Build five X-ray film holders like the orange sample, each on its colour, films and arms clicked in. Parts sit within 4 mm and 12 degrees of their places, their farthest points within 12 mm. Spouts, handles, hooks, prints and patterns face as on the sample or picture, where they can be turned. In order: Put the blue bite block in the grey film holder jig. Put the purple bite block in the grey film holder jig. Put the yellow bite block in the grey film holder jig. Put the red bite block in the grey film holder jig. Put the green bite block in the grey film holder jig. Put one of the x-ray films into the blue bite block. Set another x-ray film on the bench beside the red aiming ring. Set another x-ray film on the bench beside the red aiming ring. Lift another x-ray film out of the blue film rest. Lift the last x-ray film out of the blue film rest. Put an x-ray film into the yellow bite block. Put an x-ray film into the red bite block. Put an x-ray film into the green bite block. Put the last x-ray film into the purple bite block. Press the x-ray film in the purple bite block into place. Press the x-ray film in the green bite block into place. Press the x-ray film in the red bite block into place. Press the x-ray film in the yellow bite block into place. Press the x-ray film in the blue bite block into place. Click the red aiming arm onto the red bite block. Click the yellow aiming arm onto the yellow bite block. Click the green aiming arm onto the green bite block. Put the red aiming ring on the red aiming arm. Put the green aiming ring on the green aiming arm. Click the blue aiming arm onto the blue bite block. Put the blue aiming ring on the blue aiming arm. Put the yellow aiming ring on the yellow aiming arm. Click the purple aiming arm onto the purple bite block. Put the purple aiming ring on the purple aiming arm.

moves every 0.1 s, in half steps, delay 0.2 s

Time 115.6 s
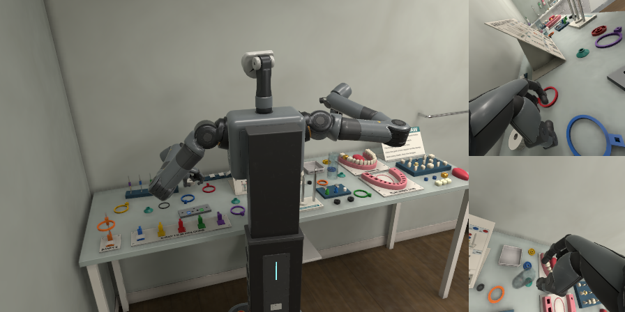C524 R620647667499600501521499598016t517523624i526569625m506544575r487540567e650622561 L436719652501600499410501456020t517479607i526428609m506456575r487460567e419668554

L557502611501498498500
L554504606
L549506595
L535506569
L522506544
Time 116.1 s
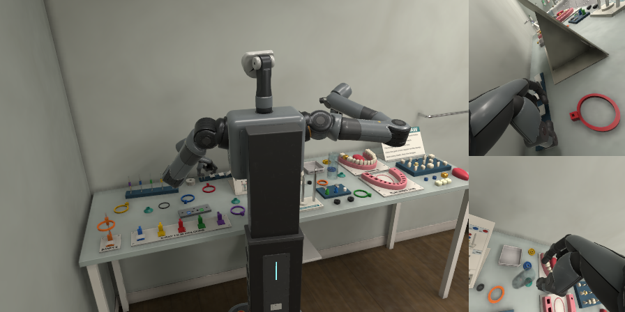C524 R620647667499600501521499598016t517523624i526569625m506544575r487540567e650622561 L451720682502600499411502455020t517479607i526428609m506456575r487460567e426671584

L513506525
L509504516
L505502511
L504502505
hold
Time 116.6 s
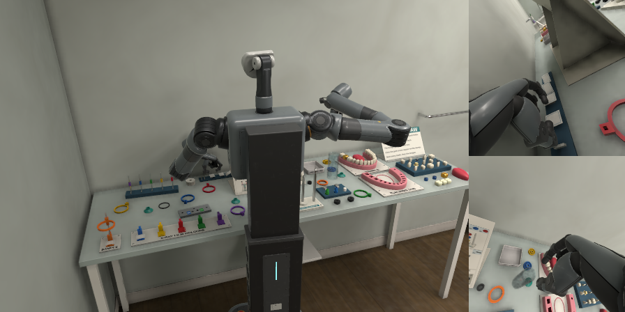C524 R620647666499600501521499598016t517523624i526569625m506544575r487540567e650622561 L456721692502600500411502455020t517479607i526428609m506456575r487460567e432668596

hold
hold
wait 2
L496508501
L492518502500498500500
L494524502
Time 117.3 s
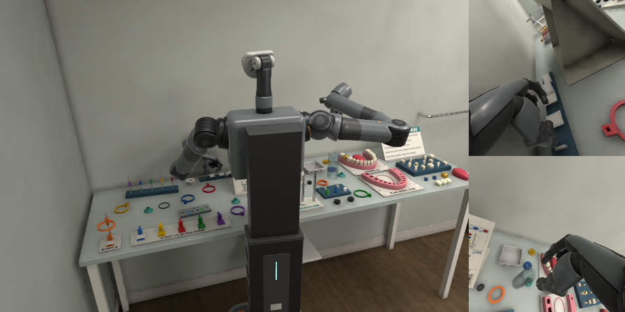C524 R620647667499600501521499598016t517523624i526569625m506544575r487540567e650622561 L456721692502600500411502455020t517479607i526428609m506456575r487460567e432668597

L496524501
L498520501
L500514500
hold
L500502500
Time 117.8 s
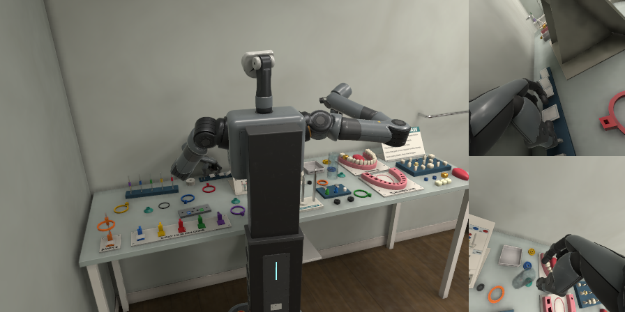C524 R620647667499600501521499598016t517523624i526569625m506544575r487540567e650622561 L455727693502600500411502454020t517479607i526428609m506456575r487460567e433669598

hold
hold
hold
hold
hold
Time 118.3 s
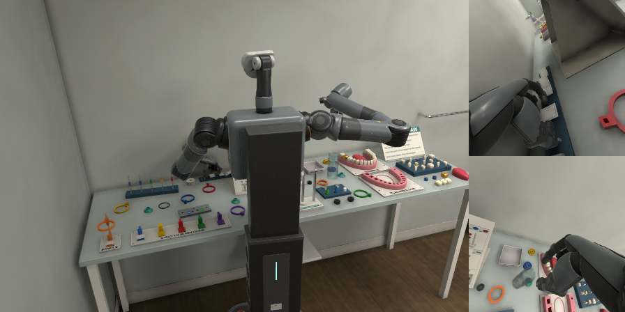C524 R620647667499600501521499598016t517523624i526569625m506544575r487540567e650622561 L454728693502600500411502454020t517479607i526428609m506456575r487460567e434669598

Lt500496500i500504500
Li500505500
Lt500496500
Li500505500
Lt500498500i500505500
Lt500498500i500505500
